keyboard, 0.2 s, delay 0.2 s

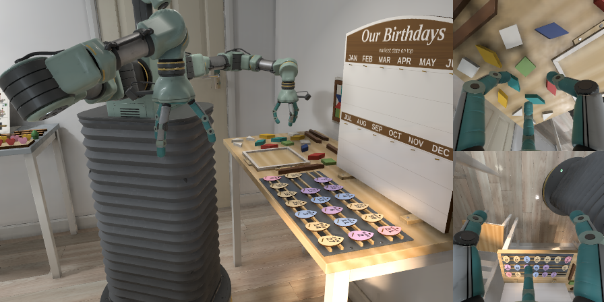R -122 211 743, 0 100 0, 28 0 96, 142, tips 0 -82 147, 71 41 147, -71 41 147. L 269 352 1500, 0 100 0, 14 0 -99, 69, tips 0 43 147, 36 -21 147, -36 -21 147. Base. Camera 468, -1 31 95, 100 4 0

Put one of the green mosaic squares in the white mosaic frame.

L> f20 w1
